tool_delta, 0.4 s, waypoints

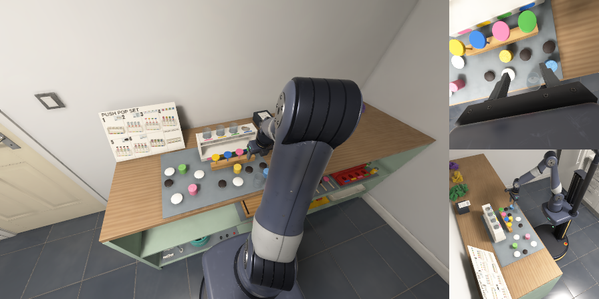R 152 567 512, -9 96 26, 95 0 30, 64. Base. Head -17 46. Camera 744, 0 72 70, 100 0 0

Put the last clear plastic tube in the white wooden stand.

R424508541500500500500 B500500500
